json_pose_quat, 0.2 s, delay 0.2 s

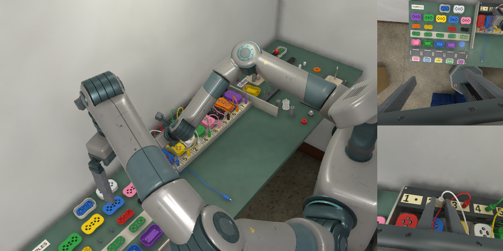R 800 -68 82, 70 -15 -70, -21 -98 0, 24. L 523 380 522, 0 0 -100, 0 -100 0, 128. Base. Camera 68 801 1264, 38 -60 -70, -88 -48 -7
{"right": {"position": [0.800, -0.068, 0.082], "rotation": [0.042, 0.917, -0.097, 0.384], "gripper": 0.024}, "left": {"position": [0.523, 0.380, 0.522], "rotation": [0.000, 1.000, 0.000, -0.001], "gripper": 0.128}, "base": [0.000, 0.000, 0.000]}

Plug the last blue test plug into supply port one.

{"right": {"position": [0.787, -0.066, 0.097], "rotation": [0.035, 0.941, -0.099, 0.323]}, "left": {"position": [0.524, 0.380, 0.522]}}
